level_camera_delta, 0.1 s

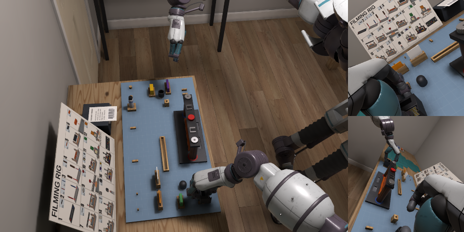R 26 982 1066, -4 98 -21, -17 -21 -96, 19, tips 24 31 133, 26 86 136, 9 54 93. L 120 1107 508, -5 100 -1, 99 5 12, 21, tips 21 -36 153, 34 -77 154, 9 -78 154. Base. Camera 1167, 1 79 61, 100 -1 0

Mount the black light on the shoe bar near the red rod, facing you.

R500500500500500500501t500500500m500500500 L500500500500500500485t501485496i499509498m499508497 B500500500
